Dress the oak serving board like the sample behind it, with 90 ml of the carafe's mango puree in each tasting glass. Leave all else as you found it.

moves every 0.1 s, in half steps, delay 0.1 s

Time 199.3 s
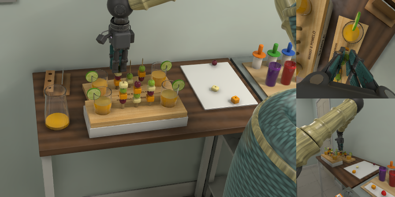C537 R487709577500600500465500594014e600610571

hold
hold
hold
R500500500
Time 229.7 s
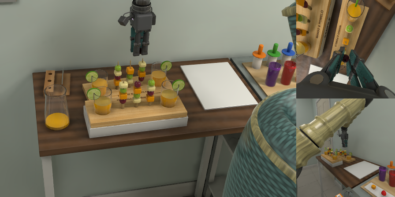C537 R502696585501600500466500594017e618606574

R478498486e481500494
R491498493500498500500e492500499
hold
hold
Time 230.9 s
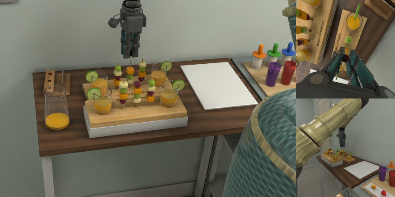C537 R496696581500600500465500594017e612606572

hold
hold
hold
hold
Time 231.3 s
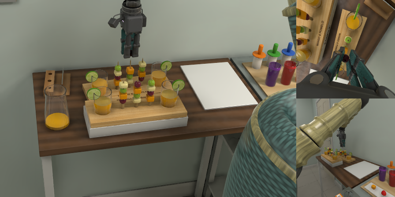C537 R496696581500600500465500594017e612606572

R504504498
R506508497
R506510499
R502512500
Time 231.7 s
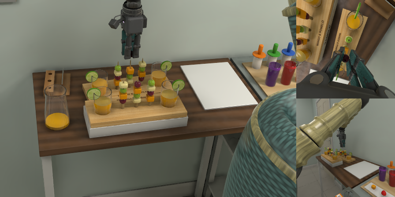C537 R497697581500600500465500594017e612606573

R500516500
R500520498
R500528498
R500544500
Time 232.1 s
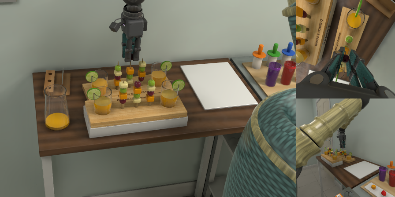C537 R497700581500600500465500594017e612607573

R500560502500500500500
R500558502e491524513
R500536500e495518511
R500516498e497508506
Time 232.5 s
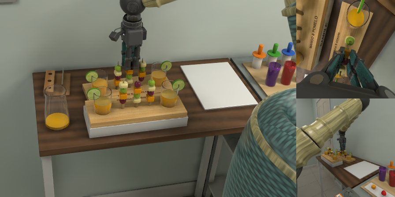C537 R497709582500600500465500594017e610610575

R500516498
hold
R502512502
hold
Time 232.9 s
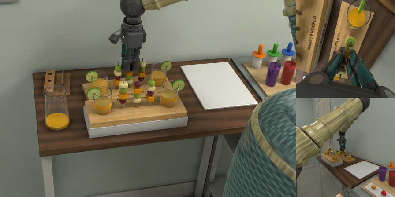C537 R497710581499600500465500594017e610611575

hold
R500506500
R500500500500500498515
hold
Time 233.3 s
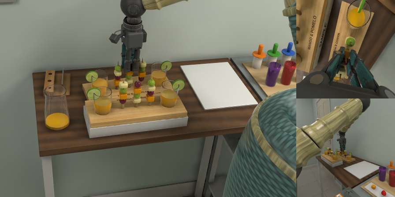C537 R497710581499600500465500594017e610611576

R502500500
hold
hold
hold
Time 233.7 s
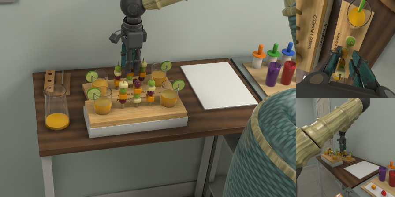C537 R497710581500600499465500594032e610611575

hold
R500484500
R500468500
R502462500
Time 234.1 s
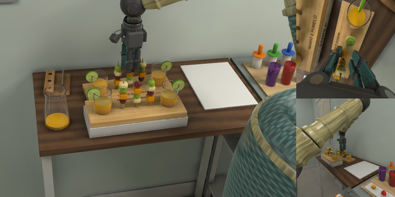C537 R497709581500600500465500594032e611610575

R502466500
R500478500
hold
hold
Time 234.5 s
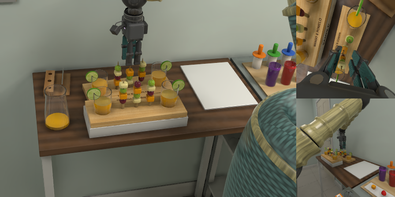C537 R498702581500600500465500594032e612607573

R500502500500500500476
hold
hold
hold
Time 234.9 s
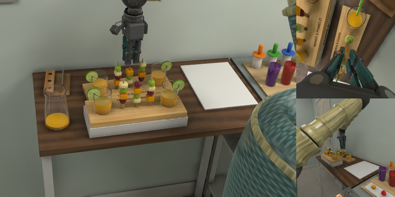C537 R498702581500600500465500594006e612607573

hold
R500504500
R500510500
R500516498e497510506
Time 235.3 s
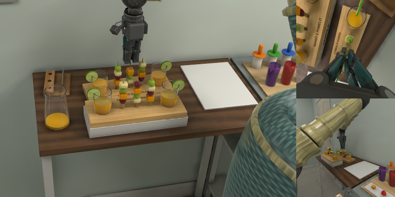C537 R498702581500600500465500594006e612607574

R500518498e497512506
R500516500e496508504
R500512500e496504502
R500506498e498502500
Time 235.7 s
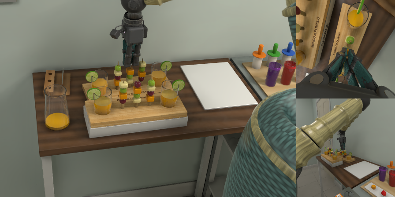C537 R498706581500600500465500594006e611609575

Re498502500
R500500500
hold
R500500500500500500518
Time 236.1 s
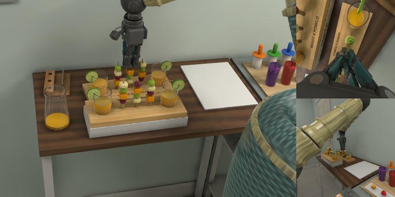C537 R497707581500600500465500594006e611609575

R500494498
R500488498
hold
R500496500
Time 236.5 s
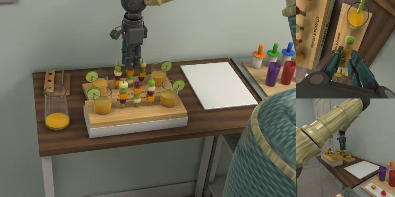C537 R498706581500600500465500594024e612609575

hold
hold
R500492500
R500482500
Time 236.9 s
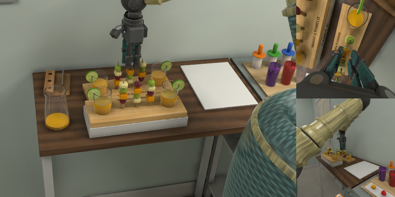C537 R498706581500600500465500594024e612609574

R502462500
R508444501500500500522
R521430506e531478492
R531420510500500500540e543478493
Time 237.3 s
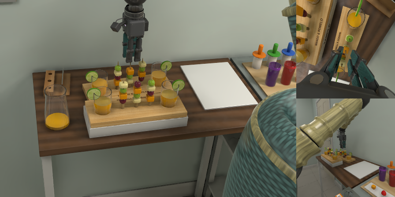C537 R498698582500600500465500594027e614605573

R544418517500500500530e553476492
R552422518500500498533e557476491
R548432517e552480494
R538446514500500500513e541484493
